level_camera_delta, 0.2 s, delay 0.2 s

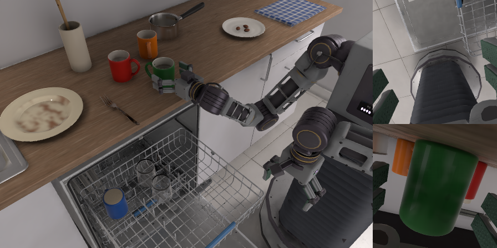R -71 610 870, -67 9 74, -74 -2 -67, 112. L 271 679 437, 0 100 0, -67 0 75, 112. Camera 1021, 0 70 71, 100 0 0

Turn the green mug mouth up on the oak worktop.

R545478449500500500500 L500500500500500500500
